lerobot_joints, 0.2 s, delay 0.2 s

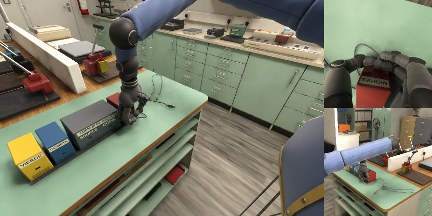R joints 105 33 -116 114 -71 1 86, 701 -153 41, 6 -5 -100, 12 99 -5, 11, tips 0 -18 158, 15 13 159, -15 18 160. Torso joints 651. Camera 340 271 512, 36 -71 -61, -89 -46 1
{"j1.pos": 105.5, "j2.pos": 32.7, "j3.pos": -116.1, "j4.pos": 113.7, "j5.pos": -71.3, "j6.pos": 0.9, "j7.pos": 85.8, "grip.pos": 7, "thumb_x.pos": 0.0, "thumb_y.pos": -17.9, "thumb_z.pos": 157.9, "index_x.pos": 15.2, "index_y.pos": 13.4, "index_z.pos": 159.2, "middle_x.pos": -15.2, "middle_y.pos": 17.9, "middle_z.pos": 159.7, "t1.pos": 651.0}

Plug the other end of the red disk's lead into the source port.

{"j1.pos": 107.5, "j2.pos": 32.8, "j3.pos": -115.8, "j4.pos": 115.3, "j5.pos": -71.9, "j6.pos": 2.5, "j7.pos": 87.1, "grip.pos": 16, "thumb_x.pos": 0.0, "thumb_y.pos": -24.0, "thumb_z.pos": 158.3, "index_x.pos": 15.2, "index_y.pos": 22.8, "index_z.pos": 159.9, "middle_x.pos": -15.2, "middle_y.pos": 22.5, "middle_z.pos": 160.1, "t1.pos": 651.2}
